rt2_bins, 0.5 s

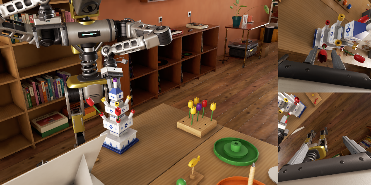R 240 -200 1236, 0 0 -100, 0 -100 0, 110. L 357 63 993, 56 -2 -83, 46 -82 33, 44. Base. Camera 1525 -210 1505, -87 29 -40, 33 94 -3

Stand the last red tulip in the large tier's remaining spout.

0 128 128 128 128 128 128 0 136 178 150 125 143 146 154 128 128 128
